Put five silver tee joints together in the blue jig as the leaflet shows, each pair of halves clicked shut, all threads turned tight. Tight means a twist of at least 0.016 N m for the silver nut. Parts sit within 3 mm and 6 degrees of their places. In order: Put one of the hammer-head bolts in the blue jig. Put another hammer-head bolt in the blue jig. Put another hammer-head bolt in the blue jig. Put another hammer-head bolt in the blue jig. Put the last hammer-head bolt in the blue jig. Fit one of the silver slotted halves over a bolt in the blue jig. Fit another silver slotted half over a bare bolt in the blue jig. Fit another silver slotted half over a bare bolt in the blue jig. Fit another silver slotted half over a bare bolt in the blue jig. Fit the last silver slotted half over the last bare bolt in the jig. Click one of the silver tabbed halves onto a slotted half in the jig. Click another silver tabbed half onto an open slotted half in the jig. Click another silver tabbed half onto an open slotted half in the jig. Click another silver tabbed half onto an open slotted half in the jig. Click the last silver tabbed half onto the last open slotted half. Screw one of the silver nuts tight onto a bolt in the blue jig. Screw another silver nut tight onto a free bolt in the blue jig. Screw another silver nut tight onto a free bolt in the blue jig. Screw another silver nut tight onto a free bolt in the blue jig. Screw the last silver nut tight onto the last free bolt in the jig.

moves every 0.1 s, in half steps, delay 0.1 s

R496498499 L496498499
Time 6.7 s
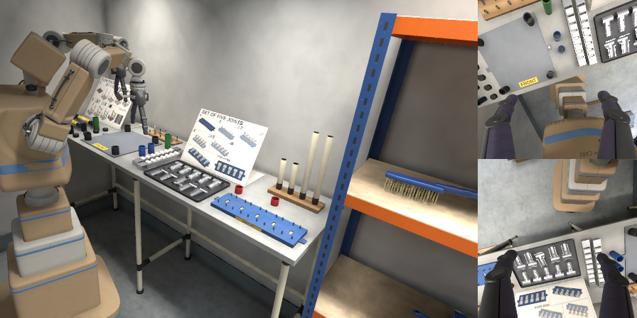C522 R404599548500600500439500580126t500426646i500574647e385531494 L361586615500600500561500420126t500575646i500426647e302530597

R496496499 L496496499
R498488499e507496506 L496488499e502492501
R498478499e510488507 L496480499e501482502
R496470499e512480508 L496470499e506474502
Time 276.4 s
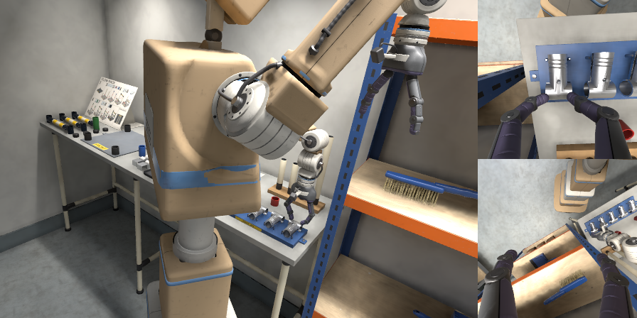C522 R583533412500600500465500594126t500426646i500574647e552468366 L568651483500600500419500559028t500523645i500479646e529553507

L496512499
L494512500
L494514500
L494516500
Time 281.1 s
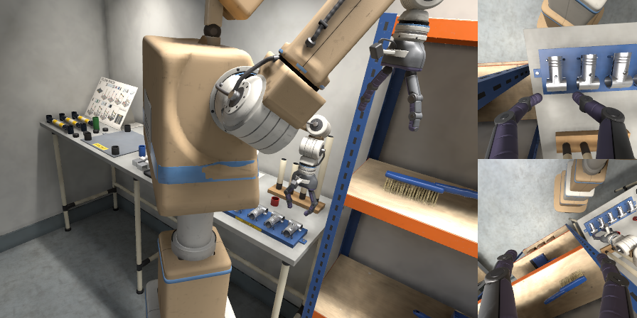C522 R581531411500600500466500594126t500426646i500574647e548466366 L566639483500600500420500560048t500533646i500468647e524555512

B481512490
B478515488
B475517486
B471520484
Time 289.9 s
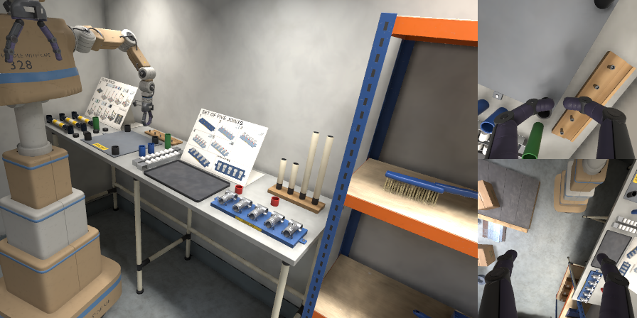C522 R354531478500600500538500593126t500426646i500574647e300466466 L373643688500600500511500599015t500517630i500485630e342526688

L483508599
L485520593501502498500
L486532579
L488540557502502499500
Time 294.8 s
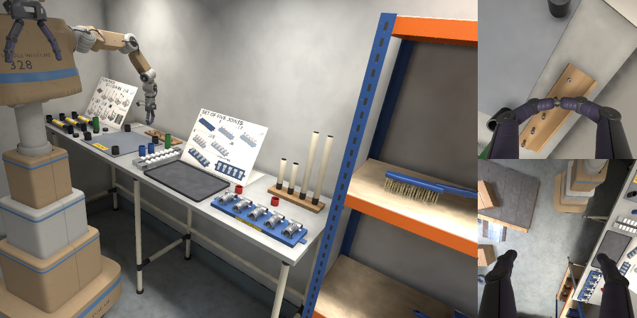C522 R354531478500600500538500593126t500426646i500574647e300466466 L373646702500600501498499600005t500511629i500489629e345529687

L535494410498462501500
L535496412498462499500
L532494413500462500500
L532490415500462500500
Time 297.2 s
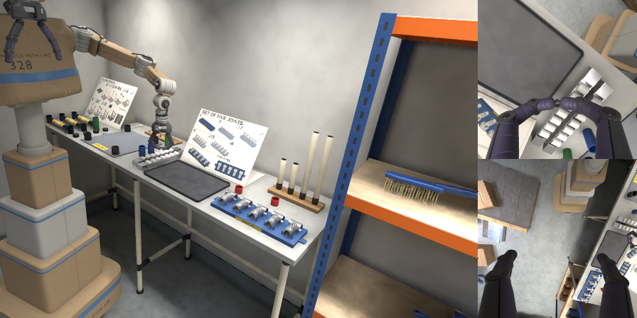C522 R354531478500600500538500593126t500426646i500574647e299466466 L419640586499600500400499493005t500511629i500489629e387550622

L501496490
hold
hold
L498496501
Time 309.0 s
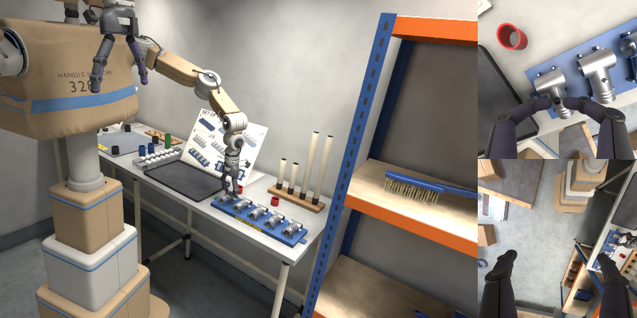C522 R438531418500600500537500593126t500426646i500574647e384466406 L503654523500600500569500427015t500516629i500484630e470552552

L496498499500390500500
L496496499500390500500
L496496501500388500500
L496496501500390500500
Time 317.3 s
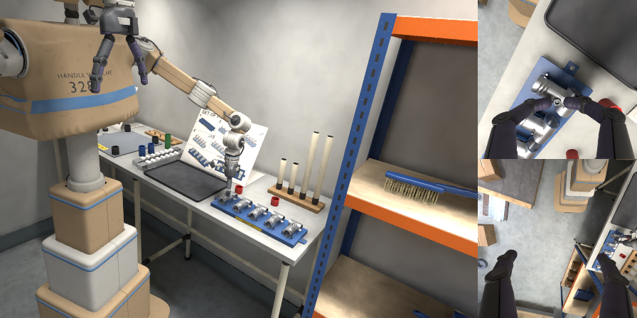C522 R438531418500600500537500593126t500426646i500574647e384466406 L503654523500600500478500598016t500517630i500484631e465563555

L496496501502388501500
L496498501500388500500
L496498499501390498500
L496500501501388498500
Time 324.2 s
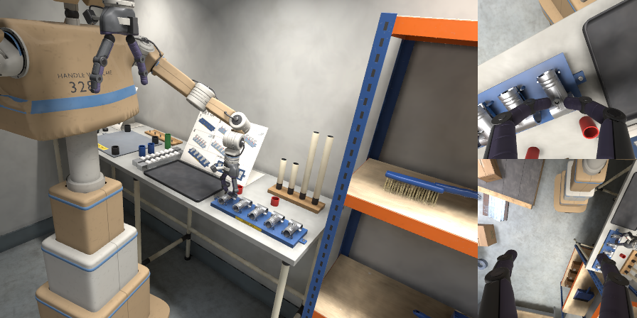C522 R438531418500600500537500593126t500426646i500574647e384466406 L503654523500600500432500574017t500517630i500484631e464565554

L496498499500388500500
L496500501500390500500e495504495
L496500501500398500500
L496498501501434498500
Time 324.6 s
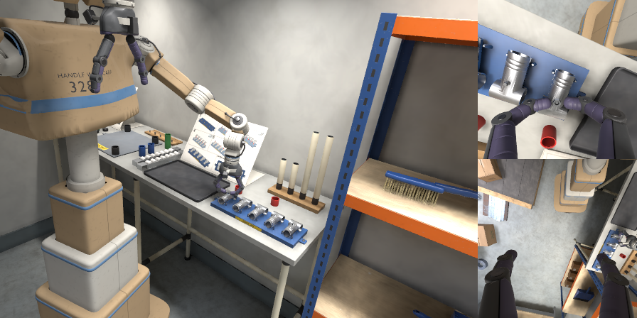C522 R438531418500600500537500593126t500426646i500574647e384466406 L503655523500600500400500501017t500517630i500484631e463566554

hold
L496496501
L496496501500500500500t500500501
hold
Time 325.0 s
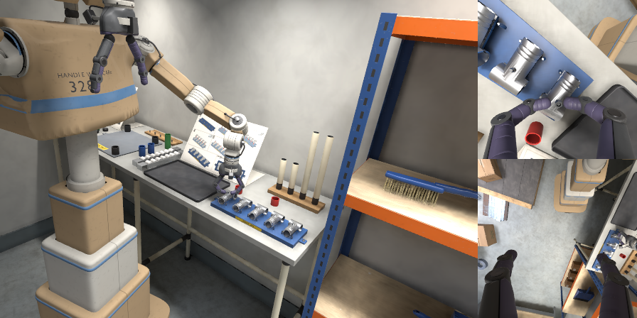C522 R438531418500600500537500593126t500426646i500574647e384466406 L503655523500600500400500491017t500517629i500483631e462567555

hold
L496496499500506500500t500495501
L496496499500514500500
L496496501500536500500t500496500
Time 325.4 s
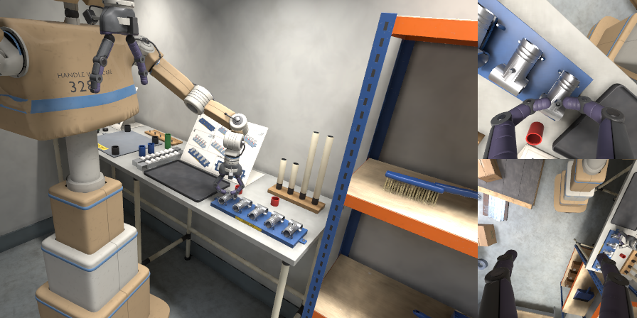C522 R438531418500600500537500593126t500426646i500574647e384466406 L503655523500600500400500495014t500513630i500483631e462567554

L498498501500564500500t500497500
L498498501498588499500t500497500
L498496501498602499500t500501500i500502499
L498496501501612498500t500500499i500505498
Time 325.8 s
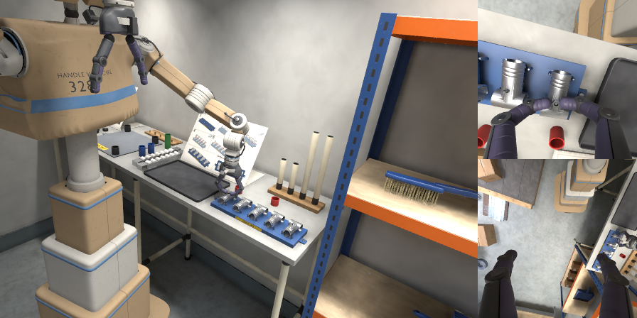C522 R438531418500600500537500593126t500426646i500574647e384466406 L503655523500600500416500554010t500510630i500484630e464565554

L498496501501610498500t500499498i500508497
L496496501500612500500t500497498i500507497
L496496501499612502500t500496498i500506497
L496494501500612500500i500505498
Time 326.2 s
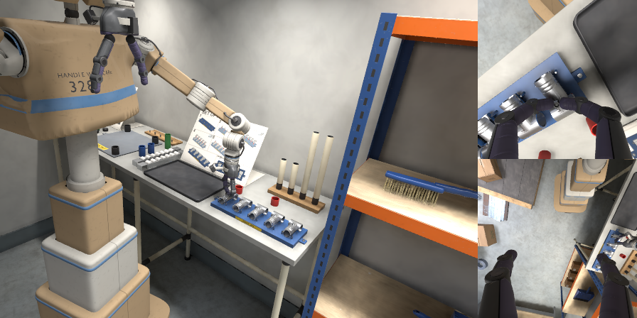C522 R438531418500600500537500593126t500426646i500574647e384466406 L503655523500600500483500598006t500511629i500488629e465563553

L496496501500612500500
L496496501500612500500i500505498
L496496499500612500500t500496499i500506498
L496494499498612499500
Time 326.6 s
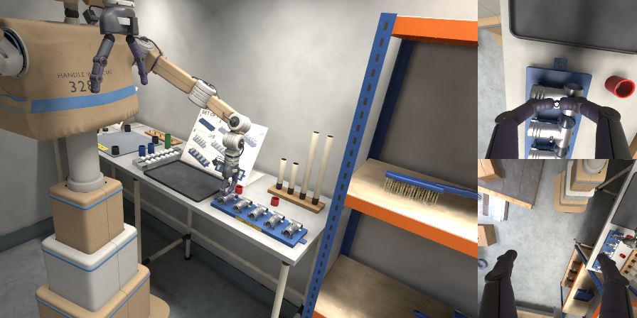C522 R438531418500600500537500593126t500426646i500574647e384466406 L503655523500600500561500579005t500510629i500488629e466560553

L496496501500612500500
L496496501500612500500t500496499
L496496499500612500500t500496498i500505498
L496496499500612500500
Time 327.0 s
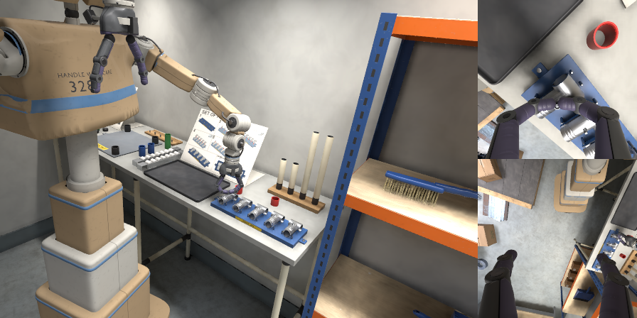C522 R438531418500600500537500593126t500426646i500574647e384466406 L503655523500600500600500507002t500508629i500490629e468557553

L494496498500610500500i500505498
L494496500500612500500
L494496498498612499500
L494498498500610500500
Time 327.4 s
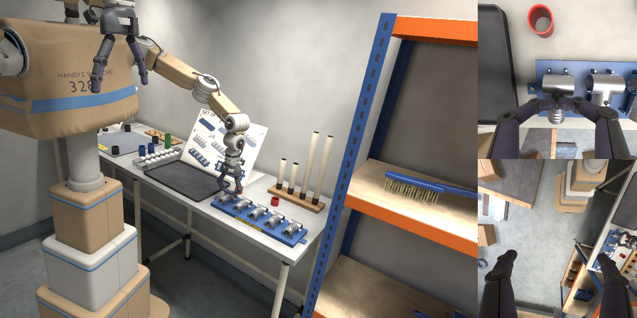C522 R438531418500600500537500593126t500426646i500574647e384466406 L503655523500600500572500431001t500508628i500490629e469554552

L494498498500612500500
L494496498500610500500
L494496500498610499500
L496496501498612499500
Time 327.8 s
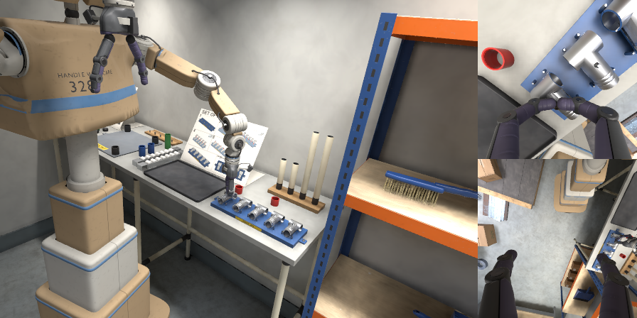C522 R438531418500600500537500593126t500426646i500574647e384466406 L503655523500600500497500400000t500507628i500491629e470550551

L497496503501604498500t500497500i500505498
L497498503501564498500t500497499
L497498503500524500500t500497500i500503499
Li500503499
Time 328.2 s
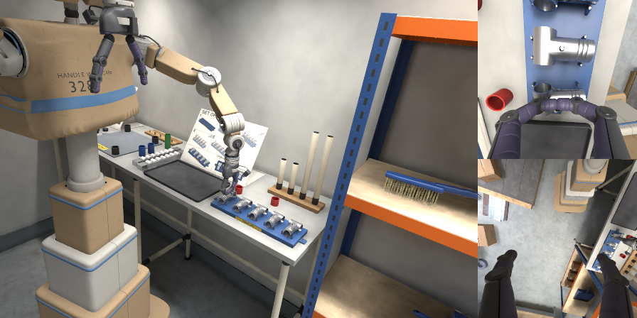C522 R438531418500600500537500593126t500426646i500574647e384466406 L503655523500600500449500414000t500505627i500494628e471547550

hold
hold
L495498503500494500500t500501500i500501500
L496496501500486500500t500507502i500494502
L496494501500462500500t500511502i500490502
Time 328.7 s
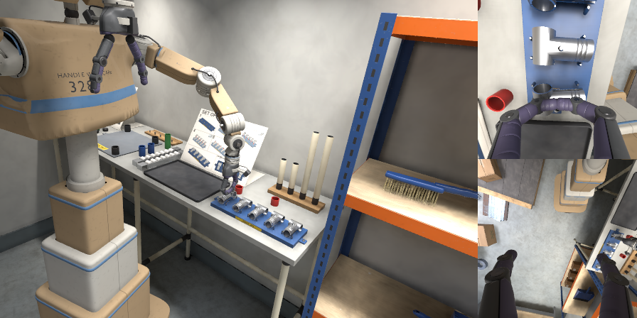C522 R438531418500600500537500593126t500426646i500574647e384466406 L503654523500600500451500413000t500506628i500494628e471547550

L496494501500434500500t500511502i500489503
L496494501501410498500i500491502
L498494499501396498500i500496501
L496496501500392500500i500499500
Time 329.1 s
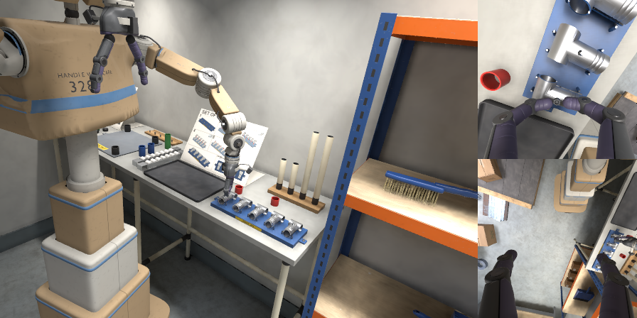C522 R438531418500600500537500593126t500426646i500574647e384466406 L503654523500600500503500400017t500517630i500483631e471550552

L496496501500390500500
L496496501500388500500t500499500
L496498501500388500500
L496496501500390500500
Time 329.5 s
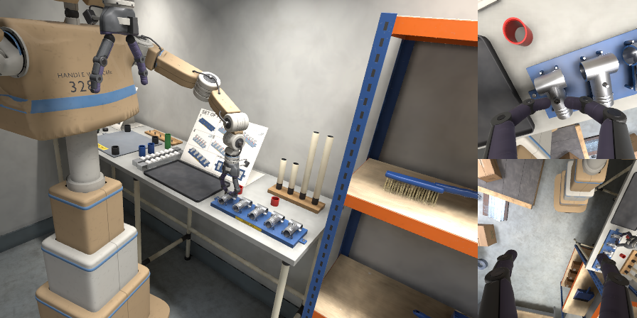C522 R438531418500600500537500593126t500426646i500574647e384466406 L503654523500600500576500435018t500517630i500483631e469554553

L496496499500390500500
L496498501502390501500
L494496498500388500500
L494496500500390500500
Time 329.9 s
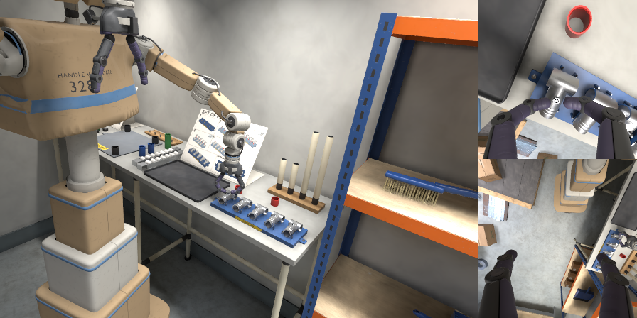C522 R438531418500600500537500593126t500426646i500574647e384466406 L503654523500600500599500512017t500517630i500483631e468557554

L496496501500388500500
L496496499500388500500
L496496501500388500500
L496496501500388500500
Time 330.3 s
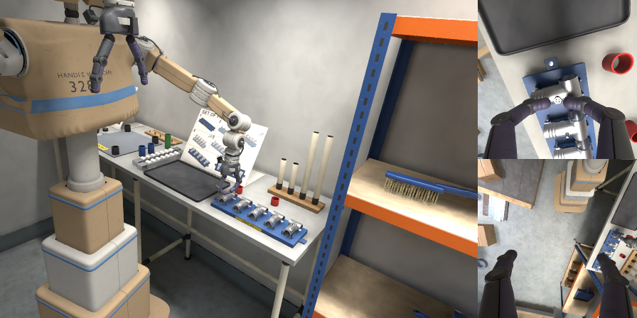C522 R438531418500600500537500593126t500426646i500574647e384466406 L503654523500600500558500581017t500517630i500483631e466560554

L496498501502388501500
L496496501502388501500
L494496498500388500500
L496496499500390500500
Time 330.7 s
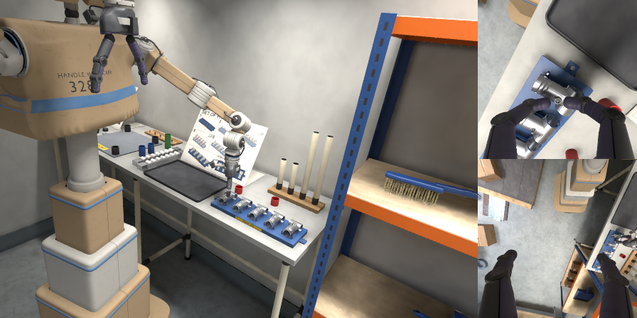C522 R438531418500600500537500593126t500426646i500574647e384466406 L503654523500600500477500597017t500517630i500483631e465563554

L496498501500390500500
L496498501501390498500
L496500501501390498500e497506497
L496500499500386500500
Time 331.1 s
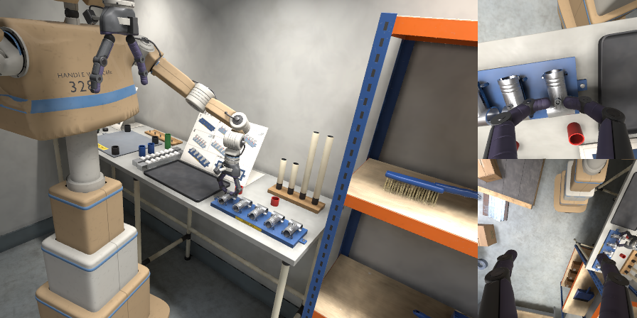C522 R438531418500600500537500593126t500426646i500574647e384466406 L503654523500600500413500549017t500517630i500483631e463565554

L496500499500396500500
L496498501500434500500
hold
L496496501
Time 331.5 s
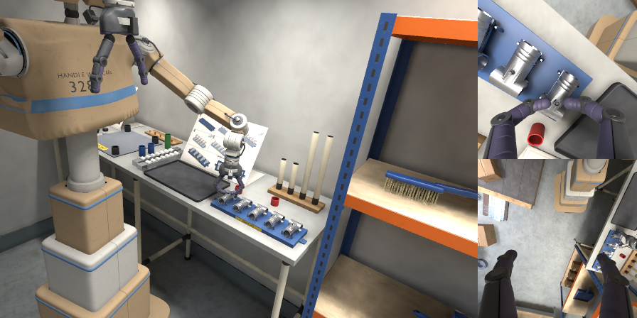C522 R438531418500600500537500593126t500426646i500574647e384466406 L503655523500600500400500491017t500517630i500483631e463567554

L496496501500500500500
hold
Li500501500
Lt500496500
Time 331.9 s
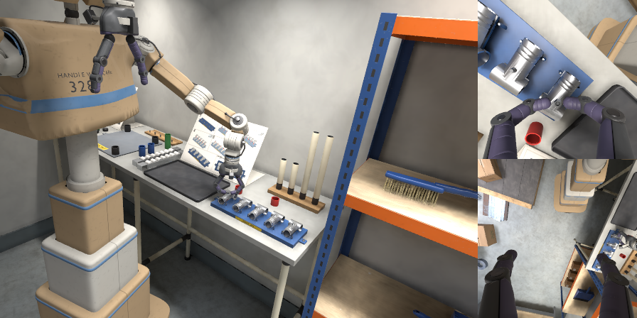C522 R438531418500600500537500593126t500426646i500574647e384466406 L503655523500600500400500491017t500517630i500483631e463567554

Li500501500
Lt500496500i500500499
Lt500497500
Lt500497500
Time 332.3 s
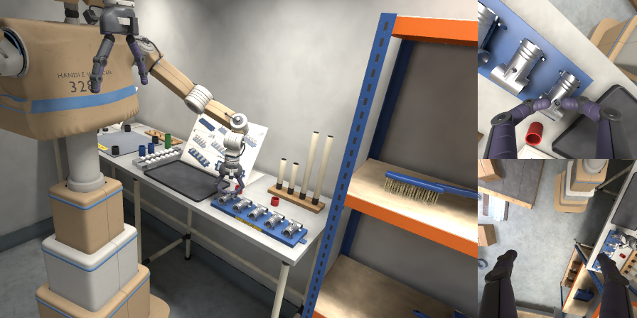C522 R438531418500600500537500593126t500426646i500574647e384466406 L503655523500600500400500491013t500513630i500483631e463567554

Lt500502500
Lt500501499i500503499
Lt500499498i500506498
Lt500497498i500506498
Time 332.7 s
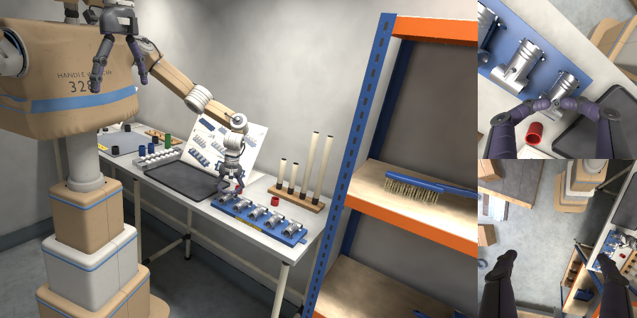C522 R438531418500600500537500593126t500426646i500574647e384466406 L503655523500600500400500491012t500513630i500484630e463567554

hold
Lt500497499i500503499
hold
Li500503499
hold
Li500504499
Lt500497499
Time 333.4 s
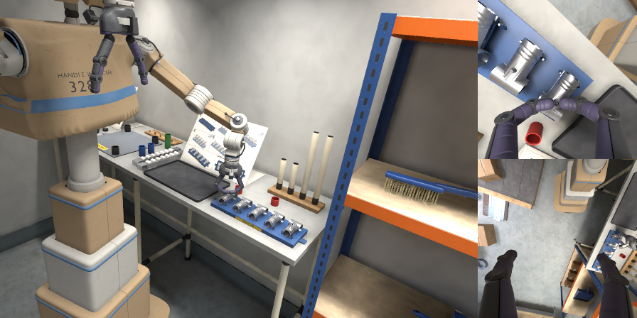C522 R438531418500600500537500593126t500426646i500574647e384466406 L503655523500600500400500491006t500511629i500488629e463567554

hold
hold
L496498501501504498500
L498498501500514500500
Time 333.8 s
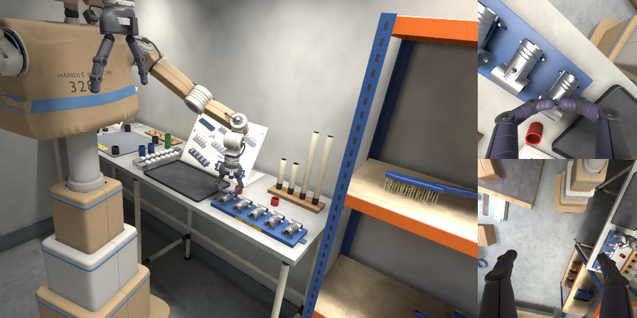C522 R438531418500600500537500593126t500426646i500574647e384466406 L503655523500600500400500492006t500510629i500488629e462567554

L498496501500538500500
L496496499500564500500
L496496501500588500500
L496496501498602499500
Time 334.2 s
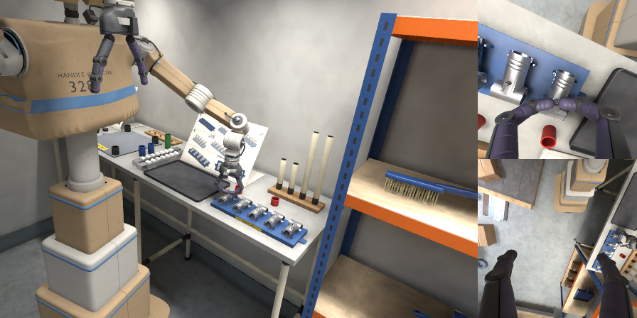C522 R438531418500600500537500593126t500426646i500574647e384466406 L503655523500600500407500536006t500510629i500488629e464565554

L498496501498610499500
L498496501500610500500
L496498501500612500500
L496496501500610500500
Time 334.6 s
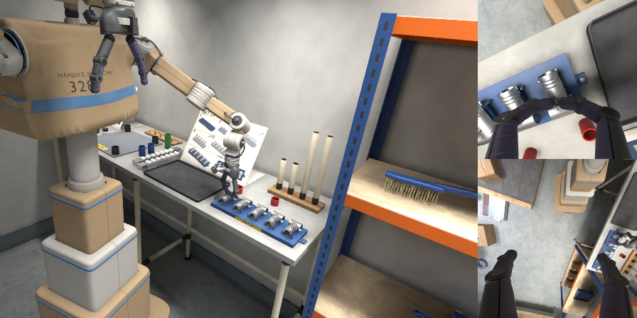C522 R438531418500600500537500593126t500426646i500574647e384466406 L503655523500600500463500593006t500510629i500488629e465563553

L496496501500610500500
L496496501500614500500
L494496500500612500500
L496496501500612500500
